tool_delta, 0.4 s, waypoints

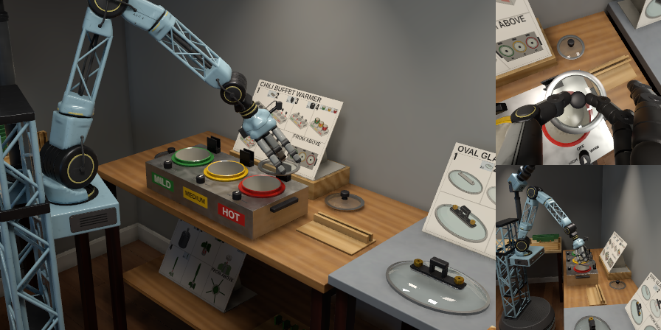R 104 829 2055, 52 84 12, 30 -5 -95, 23, tips 0 -25 175, 30 95 176, 0 21 177, -30 100 175. Base. Camera 1066, 0 39 92, 100 0 0

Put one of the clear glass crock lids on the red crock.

R437478503501499498485t500529486i500500500m500456475r500500500 B500500500
